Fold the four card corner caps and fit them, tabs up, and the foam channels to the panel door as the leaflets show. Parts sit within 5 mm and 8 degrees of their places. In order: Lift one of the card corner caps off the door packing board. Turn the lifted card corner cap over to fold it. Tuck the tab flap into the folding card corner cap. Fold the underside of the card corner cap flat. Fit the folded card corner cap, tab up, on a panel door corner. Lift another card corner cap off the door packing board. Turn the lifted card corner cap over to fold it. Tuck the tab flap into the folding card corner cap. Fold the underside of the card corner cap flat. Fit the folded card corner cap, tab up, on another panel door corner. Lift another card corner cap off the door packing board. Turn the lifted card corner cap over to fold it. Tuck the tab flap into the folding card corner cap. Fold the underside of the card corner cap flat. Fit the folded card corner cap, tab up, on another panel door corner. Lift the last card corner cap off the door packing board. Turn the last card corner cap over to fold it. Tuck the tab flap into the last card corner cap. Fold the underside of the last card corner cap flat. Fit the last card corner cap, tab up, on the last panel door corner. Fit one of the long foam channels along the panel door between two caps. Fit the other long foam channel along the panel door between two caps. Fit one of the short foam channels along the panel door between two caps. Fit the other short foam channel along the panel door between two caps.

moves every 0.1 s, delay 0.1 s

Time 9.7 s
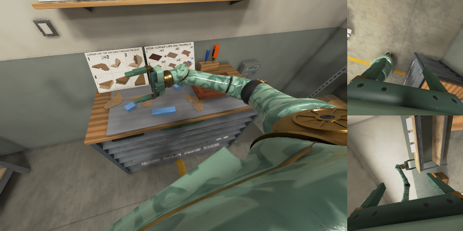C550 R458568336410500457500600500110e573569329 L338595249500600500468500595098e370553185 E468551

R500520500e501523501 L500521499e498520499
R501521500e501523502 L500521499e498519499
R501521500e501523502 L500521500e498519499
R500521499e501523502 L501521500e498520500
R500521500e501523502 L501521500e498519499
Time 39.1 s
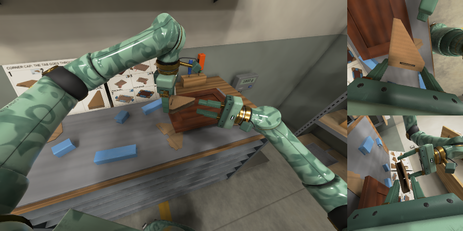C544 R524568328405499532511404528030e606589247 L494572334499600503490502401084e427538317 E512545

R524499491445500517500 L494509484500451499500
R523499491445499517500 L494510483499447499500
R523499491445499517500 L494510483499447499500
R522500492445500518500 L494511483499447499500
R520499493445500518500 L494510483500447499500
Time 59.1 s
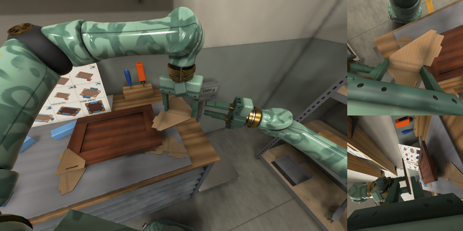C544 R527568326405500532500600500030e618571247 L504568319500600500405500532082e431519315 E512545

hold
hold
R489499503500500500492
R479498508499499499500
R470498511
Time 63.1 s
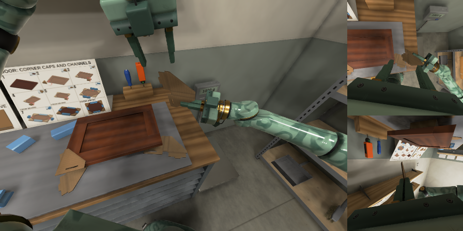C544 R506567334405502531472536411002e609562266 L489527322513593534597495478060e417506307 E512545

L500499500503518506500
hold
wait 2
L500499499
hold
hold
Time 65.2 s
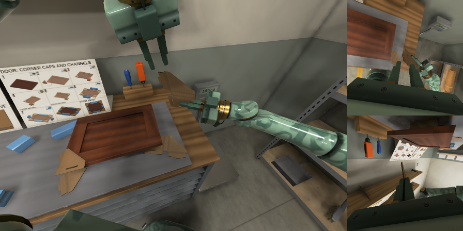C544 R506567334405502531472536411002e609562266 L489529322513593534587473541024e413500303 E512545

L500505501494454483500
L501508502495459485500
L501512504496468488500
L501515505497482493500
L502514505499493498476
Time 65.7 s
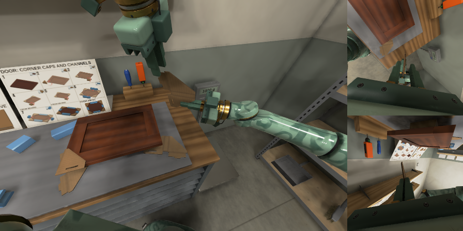C544 R506567334405502531472536411002e609562266 L490534324513593534531463588024e411498300 E512545

L501508503500499500500
hold
L500500499
R499499499502500500500 L500501498
R499499500510500498500 L499502496
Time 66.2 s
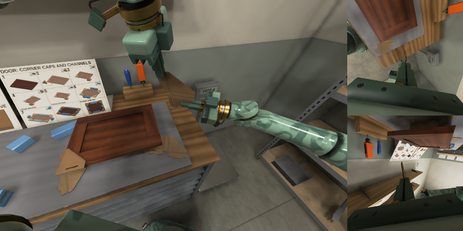C544 R506567334405502531472536411002e609562265 L490537325513593534528464589002e412498301 E512545

R499498500519499495500 L498504493
R499498499530499491500 L497507490
R499498499538499489500 L497509489
R499499499543499488500 L498512489
R499499499544499487500 L498515491
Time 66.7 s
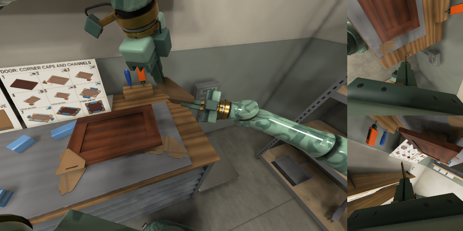C544 R506567334405502531482576438002e608566265 L489540321513593534528464589002e410499300 E512545

R499499498544499487500 L499516494
R499499499545499487500 L499517496
R499499499545499487500 L500517499
R499499499545499487500 L501517501
R499499498545499487500 L502517504
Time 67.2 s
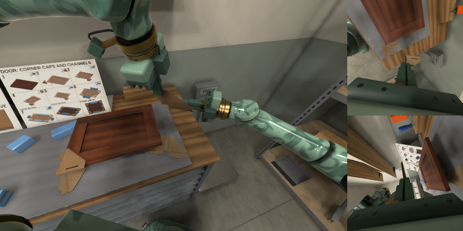C544 R506567334405503531507599513002e606572263 L488548318513593534529464589002e409503302 E512545

R499499498544498488500 L502516506
R499499499543498488500 L503514508
R499498499542499489500 L504512510
R499498499541499489500 L504511512
R499499499538499489500 L504508512
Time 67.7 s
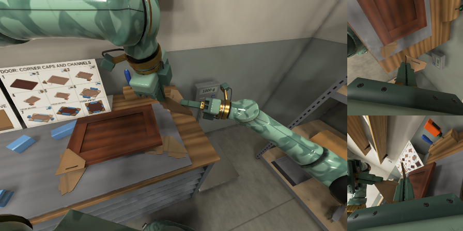C544 R506567334405502531527557578002e603578261 L490556322513593533529464589002e410508305 E512545

R500499499533499490500 L503505511
R500499498528499492500 L503503510
R500499499517499495500 L502501506
hold
hold
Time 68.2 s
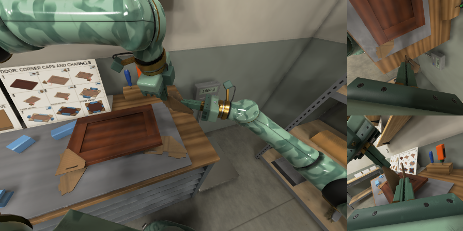C544 R506567334405502531531512594002e602580261 L491558327513593533529464589002e411509307 E512545

hold
L500499500502512505500
L500499499504526509500
L501501499505537513500
L501502498505542515500
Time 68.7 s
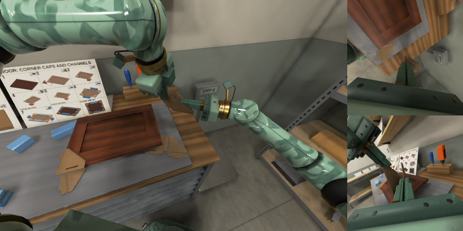C544 R506567334405502531531513594002e602580261 L491558327513593534552464578002e412512308 E512545

L502503498505545517500
R500499500501500501500 L503504497506547517500
L504505497505547517500
L505506497505546517500
R501497500503500501500 L505507497504541515500
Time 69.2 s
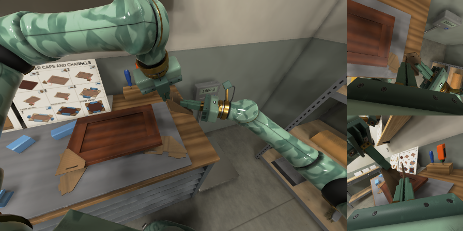C544 R506568334405503531531512594002e602580261 L493559326513593535598483509002e415519311 E512545

R500497499505500500500 L504509498503536513500
R500498499511499498500 L503509501501522508500
R500498499515499497500 L502508504500509504500
R500498499511499498500 L501506504
hold
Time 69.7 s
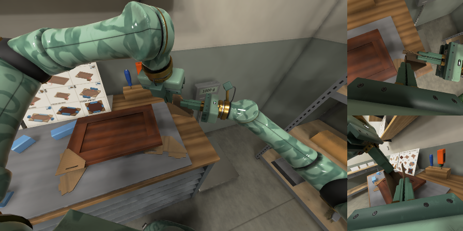C544 R506567334405502531531496595002e601581260 L495562327513593534594499467002e417524313 E512545

hold
hold
hold
R500499499507500498500 L501502503
R500499499515500496500 L502504507
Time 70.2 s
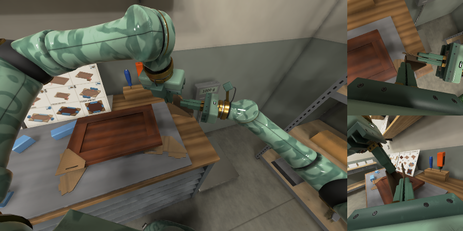C544 R506567334405502531531494595002e601582260 L495562328513593534594499467002e417525313 E512545

R500499499517499496500 L502504508
R500498499515499496500 L502503507
R500498499512499497500 L501502505
R500499498510499498500 L501501504
hold
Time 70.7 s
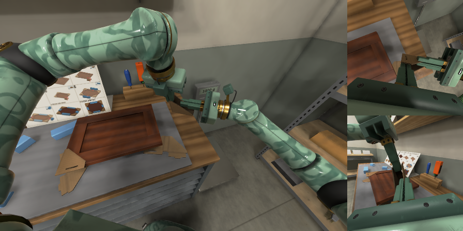C544 R506567334405502531529467590002e600583260 L496563331513593534594499467002e418526314 E512545

R500498498502499500500 L500501501500500500510
L499501500500499500508
L499499500
L499492496
L498485493
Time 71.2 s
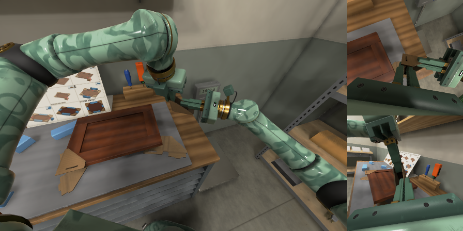C544 R506567334405501531529464589002e600583260 L496563331513593534594499467010e418525313 E512545

L497480491500500500500
L496482489
L493495480e494495497
L491510473
L494520483
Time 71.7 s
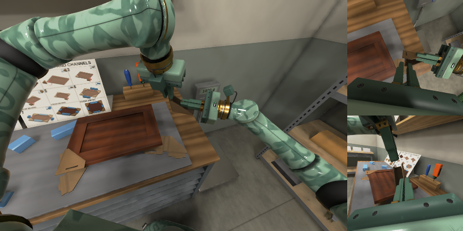C544 R506567333405502531528464589002e600583260 L494558324513593534594499467010e415521312 E512545

L500521499
L504512511
L505501514
L503496509
L501496502
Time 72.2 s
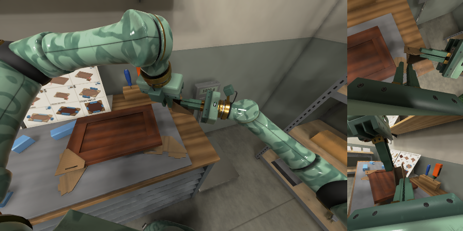C544 R506567334405502531528464589002e600583260 L494563326513593533594499467010e416525313 E512545

L498489493
R499500499502500499500 L496482488500502500540
R499500499513500495500 L497485493499513503540
R500499499526499492500 L500494503497526506540
R500500500538499489500 L502499511495538509540
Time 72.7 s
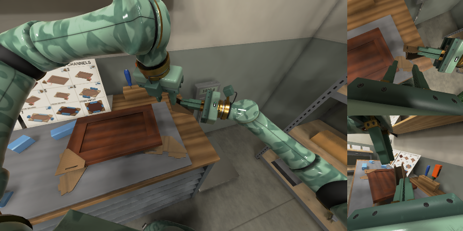C544 R506567334405502531526452584002e600584260 L493558324514594531590501456063e415523313 E512545

R500500501545499487500 L502499515495546510540
R500500500548499485500 L502499515495549511500
R500500499547499485500 L502499514495550511500
R500499499541500487500 L501498515495551511500
R500499499532500491500 L500498515496549510500
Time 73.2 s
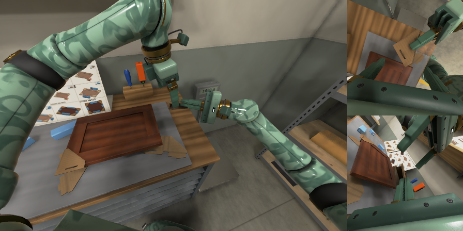C544 R506567334405502531506403522002e597587259 L495557331512599509525506403104e423531315 E512545

R500499499518500495500 L500498513497541509500e520496503
L500499509497531507500
L500498505499518504500
hold
hold
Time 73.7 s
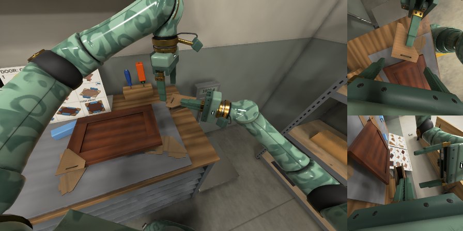C544 R506567334405501531499400500002e597587259 L495557336502600499468500405104e429530316 E512545

hold
L500500499500500500500
hold
hold
hold
L500509500500500501496
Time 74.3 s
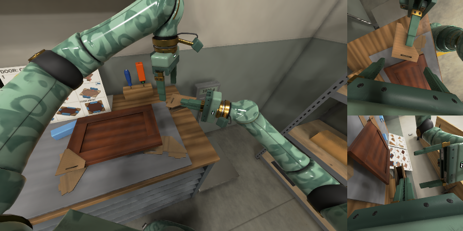C544 R506567334405501531499400501002e597587259 L495557336502600500468500405104e429530316 E512545

L501518500
R500500500 L501525500500501501500
L501524500
L501520500
L500514499501500500500
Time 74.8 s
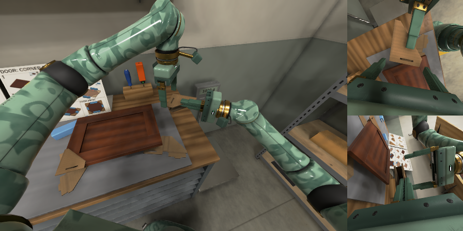C544 R506567334405501531499400501002e597587259 L495567337501600500468500405100e430539317 E512545

L500507499
L500503499500500500479
L500500500
hold
hold
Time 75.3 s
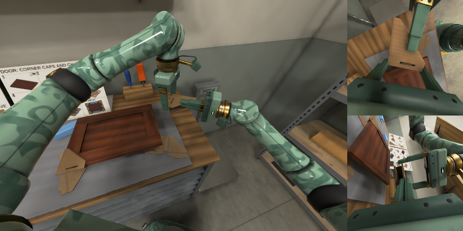C544 R506567333405501531499400501002e597587259 L495570337501600500468500405084e430541317 E512545

R500499500501500500510 L500499499500500500495
R500499500501500500507
hold
hold
R501500499
R510500496
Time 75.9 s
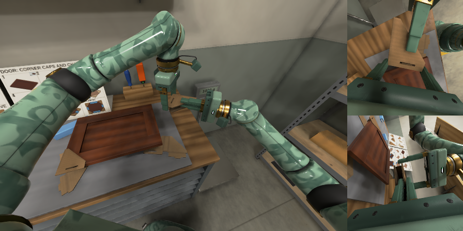C544 R506567334405501531499400500008e597587259 L495570337501600500468500405084e430540317 E512545

R520499493
R530499490499500500500
R536499488495500501522 L498500499500498500500
R534500488478500507500 L491500501500486500500
R528500488460500513500 L482501503500472500500
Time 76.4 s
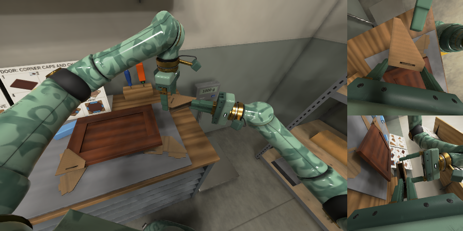C544 R519567329405502531500400506030e606586250 L495570337501600500471500404084e428540317 E512545

R524500489449500517500 L473502504500460500500
R523500490446500518500 L468503504500452500500
R522500491445501518500e520486486 L466503505499448500500
R522500491445501517500 L465503505499446500500
R521499491446500517500 L466503505499447500500
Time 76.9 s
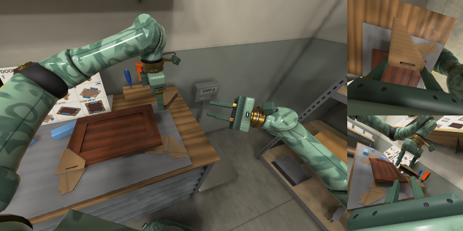C544 R532567324405500532527449582030e616580242 L480572339501600500548500412084e412534313 E512545

R519499491445500518500 L466502505499447501500
R513500494445500518500 L466502505499446501500
R507500497445500518500 L466502505500446500500
R504499498446500517500 L466503505500447500500
R504500498445500517500 L465503505499447500500
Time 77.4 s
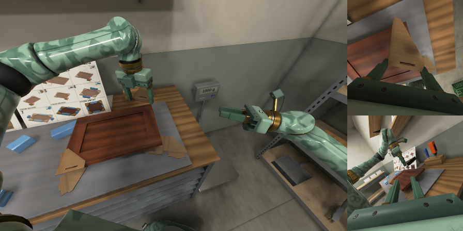C544 R539567321405500532528549583030e622573238 L462573343501600500600499491084e398529306 E512545

R504500498446500517500e508483499 L466503504499448501500
R505499498447500517500 L466503505500448501500
R504499498455500514500 L467503505500447500500
R503500499465500511500 L466503505500446500500
R501500499481500506500 L465503505499447500500
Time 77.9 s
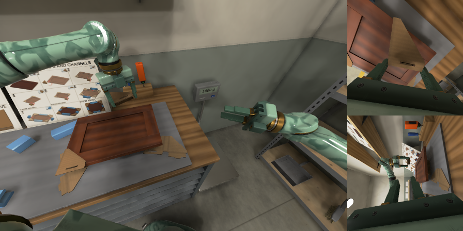C544 R541567320405500532504599511030e625566238 L445575346501600500565499576084e388526298 E512545

R501499499493500502500 L465503505499447501500
L466503505499447501500
L467503505500447501500
L467503505500447500500
R499500500 L466503505500446500500
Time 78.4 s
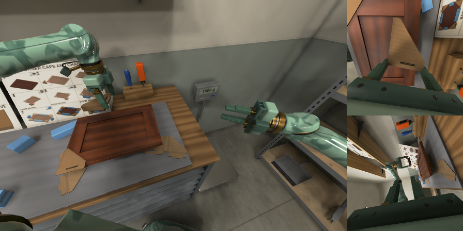C544 R542567320405500532500600500030e625566238 L427577349500600500474500596084e381526291 E512545

L466503505500447500500
L466503505500447501500e493497490
L466503505499447501500e494497491
L467503504500448500500e494499492
L466503504500448500500e495500494
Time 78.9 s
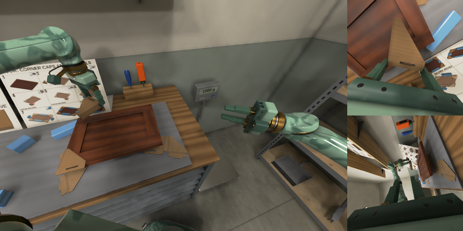C544 R542567320405500532500600500030e625566238 L409579352500600500406500533084e377526286 E512545

L465502505500447500500e496498494
L466503505500446500500
L467503505500447501500
L466503505500446501500e498504499
L466503505500447501500e499505501
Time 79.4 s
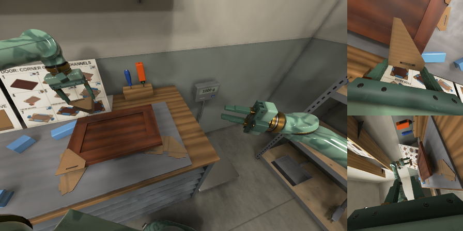C544 R542567320405500532500600500030e625566238 L392581355500600500419500441084e375526284 E512545

L466504505500447500500e499507501
L467506505500447500500
L470516504500448501500
L476528503500452501500
L486536502500464501500
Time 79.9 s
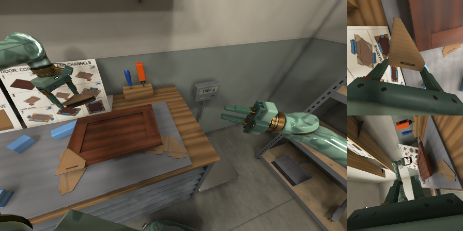C544 R542567320405500532500600500030e625566238 L375586358500600499502499400084e376529286 E512545

L495535500501479501500
L500523500501490501500
hold
hold
L500500499
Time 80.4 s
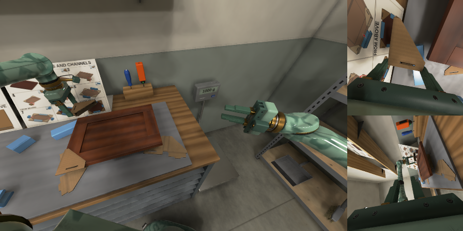C544 R542567320405500532500600500030e625566238 L373598359500600500530500405084e376532287 E512545

L500500499
hold
hold
L503500499507500502500
L506500499514501504500
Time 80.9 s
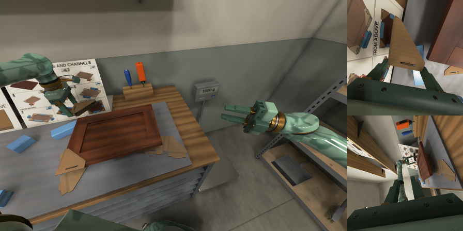C544 R542567320405500532500600500030e625566238 L373598358499600503529503405084e375532285 E512545

L506499496517501505500
L505499494516500504500
L504501493511500503500
L503503493505500501500
L501505495
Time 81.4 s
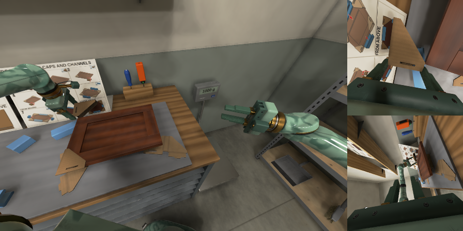C544 R542567320405500532500600500030e625566238 L376599356493596526528527408084e367536271 E512545

L501506496498500499500
L501506495491500498500
L502506494485500496500
L504505490484500497500
L505504484486500499500
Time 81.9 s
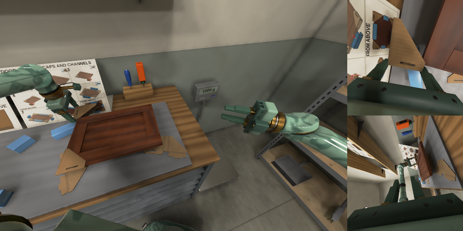C544 R542567320405500532500600500030e625566238 L376602353496600509529510405084e369535276 E512545

L506501479491500500500
L508500476495500501500
L508499477498500501500
L507499480499500501520
L505499488
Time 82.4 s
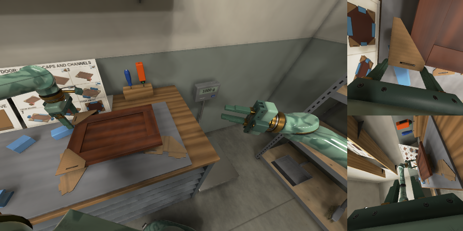C544 R542567320405500532500600500030e625566238 L380603342495600500529502404092e367536272 E512545

hold
L500500499
L499500499498500499500
L500495498492500494500
L503491499487499490500
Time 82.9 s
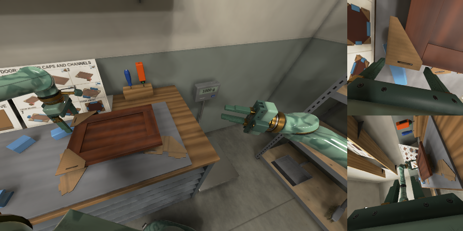C544 R542567320405500532500600500030e625566238 L380602340498600495529496404104e367536273 E512545

L514492503491500492500
L524496504496500497500
L527498499
L525499495
L518500493
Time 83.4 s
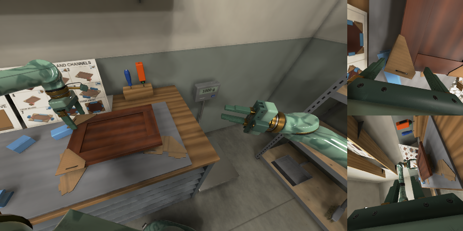C544 R542567320405500532500600500030e625566238 L391600340504599486529486405104e370534278 E512545

L511500493
L507500494
L505499495
hold
hold
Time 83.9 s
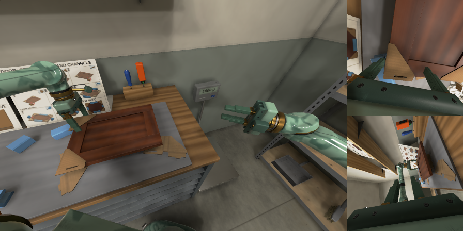C544 R542567320405500532500600500030e625566238 L395600338504599487529486405104e370534277 E512545

L499499502
L498496504
L499490504
L499484502
L499488501
